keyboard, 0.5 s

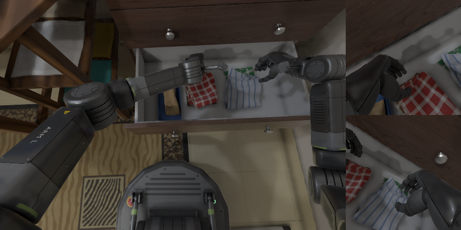R 336 546 310, -16 99 -4, -6 3 100, 35, tips 15 22 125, 21 72 125, 4 72 125, -13 72 122, -28 75 110. L 119 624 370, 27 96 3, -2 3 -100, 36, tips 15 -22 124, 21 -72 125, 4 -73 125, -13 -72 121, -28 -75 109. Base. Head 0 49. Camera 1034, -1 97 26, 100 2 0

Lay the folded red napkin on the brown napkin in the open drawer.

R> x1 L> a14 r30 s24 i1 q1 j1
